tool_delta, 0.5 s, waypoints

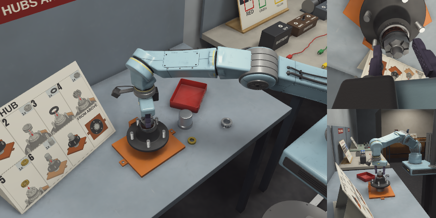R -59 742 763, 1 100 0, 17 -1 -98, 50. Base. Camera 1755, 0 69 72, 100 0 0

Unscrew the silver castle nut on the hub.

R500506500500500500450 B500500500
